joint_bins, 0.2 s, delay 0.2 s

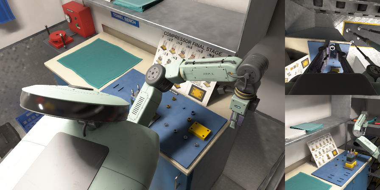R joints 8 120 63 86 -121 -115 -1, 450 -384 252, 0 0 -100, -95 30 0, 14. Torso joints 618. Base. Camera -120 -305 912, 64 32 -70, 37 -93 -9

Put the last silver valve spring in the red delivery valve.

129 128 129 128 128 128 128 17 128 115 142 138
